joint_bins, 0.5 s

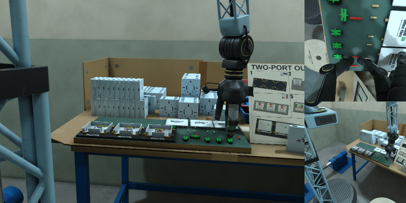R joints 20 76 -1 90 7 13 -48, 662 -231 49, 0 0 -100, 93 36 0, 7, tips 0 -15 176, 30 120 161, 0 15 178, -30 120 162. Torso joints 798. Base. Camera -257 -421 339, 86 46 -21, 47 -88 1

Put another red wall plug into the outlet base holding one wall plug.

123 115 128 146 129 123 132 0 128 128 128 128 125 130 128 128 128 128 128 128 128 128 128 128
